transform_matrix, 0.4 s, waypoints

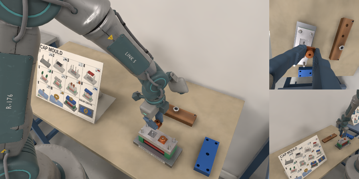R 487 -77 145, 16 2 -99, 98 15 16, 23. Base. Camera 138 -391 758, 45 57 -69, 75 -66 -6
matrix: -0.149 0.975 0.164 0.487 0.989 0.148 0.017 -0.077 -0.008 0.165 -0.986 0.145; gripper: 0.023
base: 0.000 0.000 0.000

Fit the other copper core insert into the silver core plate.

matrix: -0.175 0.972 0.154 0.466 0.985 0.173 0.021 -0.072 -0.007 0.156 -0.988 0.136; gripper: 0.000
